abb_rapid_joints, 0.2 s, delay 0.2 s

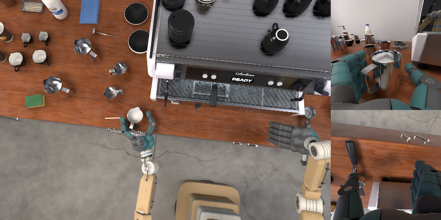R joints 45 17 93 19 -115 -80, 647 -230 112, 33 2 -94, -9 100 -1, 156, tips 0 -96 181, 43 93 184, 14 93 184, -14 93 184, -43 93 184. L joints 1 37 94 -36 -28 164, 635 567 67, 91 40 -8, 40 -92 0, 112, tips 0 70 180, 43 -67 183, 14 -67 183, -14 -67 183, -43 -67 183. Torso joints 535. Camera 491 386 1335, 16 2 -99, 11 -99 -1
T_ROB_R: MoveAbsJ [44.8,16.6,92.8,18.8,-115.1,-80.3], vmax, fine, tool0;
T_ROB_R: g_MoveTo 156.4;
T_ROB_R: Set_thumb [0.0,-95.8,180.6];
T_ROB_R: Set_index [42.7,92.9,183.7];
T_ROB_R: Set_middle [14.2,92.9,183.7];
T_ROB_R: Set_ring [-14.2,92.9,183.7];
T_ROB_R: Set_little [-42.7,92.9,183.7];
T_ROB_L: MoveAbsJ [1.3,37.2,93.9,-36.4,-27.7,163.8], vmax, fine, tool0;
T_ROB_L: g_MoveTo 112.0;
T_ROB_L: Set_thumb [0.0,70.5,180.1];
T_ROB_L: Set_index [42.7,-67.4,183.3];
T_ROB_L: Set_middle [14.2,-67.4,183.3];
T_ROB_L: Set_ring [-14.2,-67.4,183.3];
T_ROB_L: Set_little [-42.7,-67.4,183.3];
Set_torso [534.8];

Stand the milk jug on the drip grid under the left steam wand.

T_ROB_R: MoveAbsJ [44.8,16.5,92.8,18.8,-115.1,-80.3], vmax, fine, tool0;
T_ROB_L: MoveAbsJ [1.3,37.2,94.0,-36.2,-27.8,163.7], vmax, fine, tool0;
T_ROB_L: g_MoveTo 93.6;
T_ROB_L: Set_thumb [0.0,58.5,180.1];
T_ROB_L: Set_index [42.7,-55.2,183.3];
T_ROB_L: Set_middle [14.2,-55.2,183.3];
T_ROB_L: Set_ring [-14.2,-55.2,183.3];
T_ROB_L: Set_little [-42.7,-55.2,183.3];
